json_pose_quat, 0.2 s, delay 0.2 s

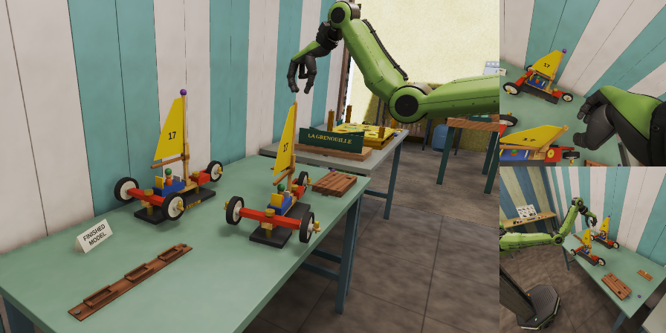R 694 -288 421, 2 1 -100, 95 -32 2, 26, tips 15 26 124, 24 67 125, 6 68 125, -10 40 66. Base. Camera 375 672 493, 43 -85 -31, -89 -46 3
{"arm": {"position": [0.694, -0.288, 0.421], "rotation": [0.003, 0.814, 0.581, 0.012], "gripper": 0.026, "thumb": [0.015, 0.026, 0.124], "index": [0.024, 0.067, 0.125], "middle": [0.006, 0.068, 0.125], "ring": [-0.010, 0.040, 0.066]}, "base": [0.000, 0.000, 0.000]}

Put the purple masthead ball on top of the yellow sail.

{"arm": {"position": [0.690, -0.307, 0.424], "rotation": [-0.002, 0.819, 0.574, 0.004], "index": [0.024, 0.068, 0.125], "ring": [-0.010, 0.040, 0.065]}}
